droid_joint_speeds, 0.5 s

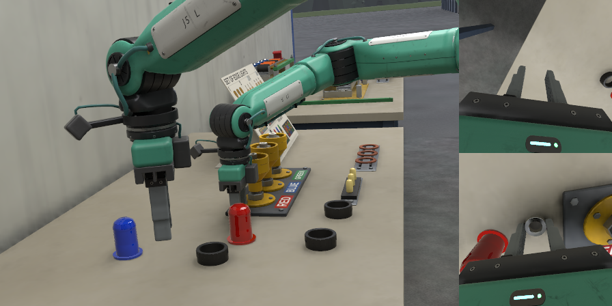R joints 87 22 -100 83 -92 78 -120, 642 -74 18, 0 0 -100, 2 -100 0, 34. L joints -43 134 29 94 121 -67 46, 603 406 181, 0 0 -100, 36 -93 0, 34. Torso joints 590. Base. Camera 297 1076 442, 29 -93 -23, -96 -28 -8

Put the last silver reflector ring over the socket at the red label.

[0.05, 0.01, 0.03, 0.01, 0.04, 0.05, -0.01, 0.71, 0.00, 0.00, 0.00, 0.00, 0.00, 0.00, 0.00, 0.69, 0.000, 0.000, 0.000, 0.000]
